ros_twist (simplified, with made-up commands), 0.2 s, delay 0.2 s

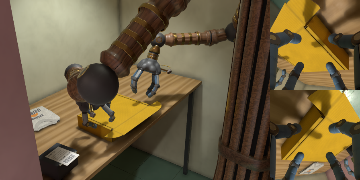R 525 -4 131, -3 46 -89, -3 89 46, 89, tips 0 -55 179, 55 0 179, 0 54 179, -54 0 179. L 488 310 130, 7 -45 -89, -18 87 -46, 90, tips 0 54 179, 54 0 179, 0 -55 179, -55 0 179. Base. Camera -461 1039 829, 64 -64 -43, -71 -70 -1

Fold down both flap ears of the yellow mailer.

right_twist: {linear: {x: -0.037, y: -0.012, z: 0.002}, angular: {x: -0.17, y: 0.19, z: -0.55}}
right_gripper: {position: 0.090}
right_thumb: {thumb_x: 0.000, thumb_y: 0.000, thumb_z: 0.000}
right_index: {index_x: 0.000, index_y: 0.000, index_z: 0.000}
right_middle: {middle_x: 0.000, middle_y: 0.000, middle_z: 0.000}
right_ring: {ring_x: 0.000, ring_y: 0.000, ring_z: 0.000}
left_twist: {linear: {x: -0.040, y: 0.002, z: 0.001}, angular: {x: 0.08, y: 0.22, z: 0.52}}
left_gripper: {position: 0.090}
left_thumb: {thumb_x: 0.000, thumb_y: 0.000, thumb_z: 0.000}
left_index: {index_x: 0.000, index_y: 0.000, index_z: 0.000}
left_middle: {middle_x: 0.000, middle_y: 0.000, middle_z: 0.000}
left_ring: {ring_x: 0.000, ring_y: 0.000, ring_z: 0.000}
cmd_vel: {linear: {x: 0.000, y: 0.000}, angular: {z: 0.00}}
